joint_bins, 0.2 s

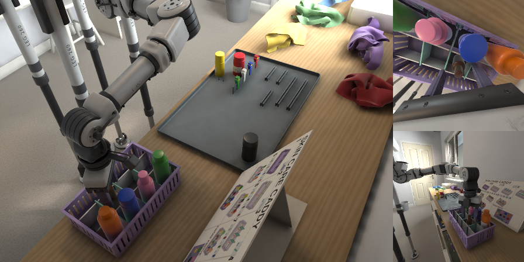R joints 13 101 102 83 78 80 -126, 591 -472 876, 0 0 -100, 54 -84 0, 62. Torso joints 614. Base. Camera 1037 -719 1554, -40 56 -73, 84 54 -5

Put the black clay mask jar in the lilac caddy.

125 136 121 128 121 136 131 144 128 128 128 128
